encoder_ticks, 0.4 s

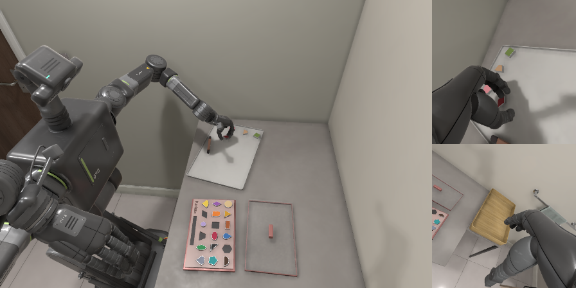R joints 126 74 -66 116 -81 110 -137, 312 -339 498, 0 0 -100, 100 0 0, 96, tips 15 -12 123, 21 106 124, 4 106 125, -13 107 122, -28 104 102. L joints 50 82 -75 112 35 -66 93, 397 474 62, 0 0 -100, -70 -71 0, 28, tips 15 -25 124, 24 -68 126, 7 -68 126, -10 -40 66, -21 -39 60. Torso joints 346. Base. Camera 590 -538 1019, -17 70 -70, 98 19 -4
3476,2890,1299,3363,1131,3301,491,96,15,-12,123,21,106,124,4,106,125,-13,107,122,-28,104,102,2618,2981,1199,3327,2447,1294,3109,28,15,-25,124,24,-68,126,7,-68,126,-10,-40,66,-21,-39,60,346,0,0,2048

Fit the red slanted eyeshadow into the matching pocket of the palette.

3476,2890,1299,3363,1131,3301,491,96,15,-12,123,21,106,124,4,106,125,-13,107,122,-28,104,102,2588,2982,1193,3241,2449,1338,3135,28,15,-26,124,24,-67,126,7,-68,126,-10,-40,66,-21,-39,60,346,0,0,2048
